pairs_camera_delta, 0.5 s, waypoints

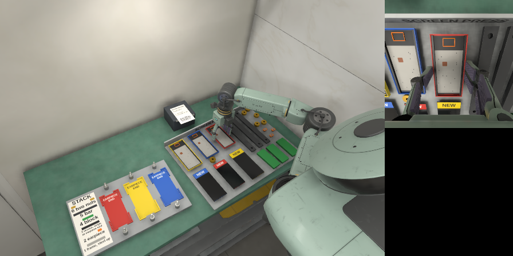R 132 27 1324, -4 68 73, 82 -39 41, 68. Base. Camera 1021, 4 -68 -73

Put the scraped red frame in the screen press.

position x=-47 y=-6 z=-72 rotation rx=+0.1 ry=+0.0 rz=+0.0 grip=-2 | base forward=+0 left=+0 turn_left=+0.0
